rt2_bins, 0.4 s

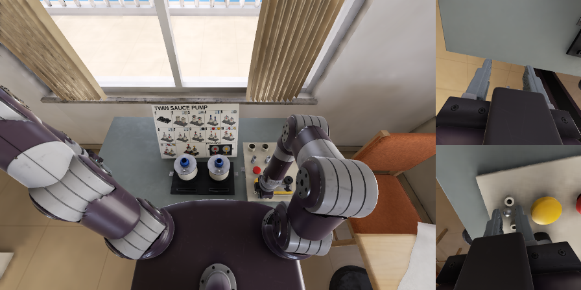R 256 -209 15, -1 0 -100, 100 0 -1, 24. L 274 466 215, -1 -1 -100, 2 -100 1, 54. Base. Head 0 58. Camera 11 1 857, 53 0 -85, 0 -100 0

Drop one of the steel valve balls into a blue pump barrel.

0 128 128 127 128 128 128 255 128 128 128 128 128 128 109 128 128 128 128 128
